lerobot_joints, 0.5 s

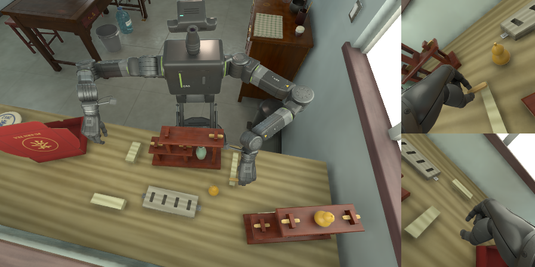R joints 140 101 -113 127 -104 79 -148, 380 -422 167, 0 0 -100, 100 -7 0, 13, tips 15 27 124, 15 66 125, 6 44 74, -10 40 66, -21 39 60. L joints 95 52 -96 107 55 -61 60, 550 210 48, 0 0 -100, -100 9 0, 0, tips 15 -37 124, 16 -59 125, 6 -44 69, -10 -40 61, -21 -39 56. Torso joints 217. Base. Camera 827 25 947, -51 0 -86, 2 100 -1
{"right_j1.pos": 140.4, "right_j2.pos": 100.9, "right_j3.pos": -113.4, "right_j4.pos": 127.1, "right_j5.pos": -103.6, "right_j6.pos": 78.8, "right_j7.pos": -148.4, "right_grip.pos": 13, "right_thumb_x.pos": 15.3, "right_thumb_y.pos": 27.4, "right_thumb_z.pos": 124.5, "right_index_x.pos": 15.4, "right_index_y.pos": 66.2, "right_index_z.pos": 125.1, "right_middle_x.pos": 6.4, "right_middle_y.pos": 43.6, "right_middle_z.pos": 74.4, "right_ring_x.pos": -10.1, "right_ring_y.pos": 40.0, "right_ring_z.pos": 66.0, "right_little_x.pos": -21.3, "right_little_y.pos": 39.3, "right_little_z.pos": 59.7, "left_j1.pos": 94.6, "left_j2.pos": 52.4, "left_j3.pos": -96.1, "left_j4.pos": 107.3, "left_j5.pos": 54.9, "left_j6.pos": -61.1, "left_j7.pos": 60.4, "left_grip.pos": 0, "left_thumb_x.pos": 15.1, "left_thumb_y.pos": -36.8, "left_thumb_z.pos": 124.3, "left_index_x.pos": 16.2, "left_index_y.pos": -58.8, "left_index_z.pos": 125.3, "left_middle_x.pos": 6.5, "left_middle_y.pos": -44.0, "left_middle_z.pos": 69.5, "left_ring_x.pos": -9.7, "left_ring_y.pos": -40.4, "left_ring_z.pos": 61.3, "left_little_x.pos": -20.7, "left_little_y.pos": -39.1, "left_little_z.pos": 55.6, "t1.pos": 216.7, "forward.pos": 0.0, "left.pos": 0.0, "turn_left.pos": 0.0}

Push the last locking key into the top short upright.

{"right_j1.pos": 140.4, "right_j2.pos": 100.9, "right_j3.pos": -113.4, "right_j4.pos": 127.1, "right_j5.pos": -103.7, "right_j6.pos": 78.7, "right_j7.pos": -148.4, "right_grip.pos": 13, "right_thumb_x.pos": 15.2, "right_thumb_y.pos": 27.5, "right_thumb_z.pos": 124.5, "right_index_x.pos": 15.6, "right_index_y.pos": 66.8, "right_index_z.pos": 125.5, "right_middle_x.pos": 6.3, "right_middle_y.pos": 43.9, "right_middle_z.pos": 73.8, "right_ring_x.pos": -10.2, "right_ring_y.pos": 40.0, "right_ring_z.pos": 66.1, "right_little_x.pos": -21.0, "right_little_y.pos": 39.3, "right_little_z.pos": 59.8, "left_j1.pos": 107.6, "left_j2.pos": 49.8, "left_j3.pos": -91.2, "left_j4.pos": 101.6, "left_j5.pos": 70.8, "left_j6.pos": -70.6, "left_j7.pos": 50.6, "left_grip.pos": 0, "left_thumb_x.pos": 15.9, "left_thumb_y.pos": -46.2, "left_thumb_z.pos": 121.1, "left_index_x.pos": 17.7, "left_index_y.pos": -49.1, "left_index_z.pos": 122.3, "left_middle_x.pos": 6.5, "left_middle_y.pos": -44.1, "left_middle_z.pos": 65.2, "left_ring_x.pos": -9.6, "left_ring_y.pos": -41.3, "left_ring_z.pos": 57.4, "left_little_x.pos": -20.8, "left_little_y.pos": -39.7, "left_little_z.pos": 52.7, "t1.pos": 217.1, "forward.pos": 0.3, "left.pos": 0.0, "turn_left.pos": 0.0}
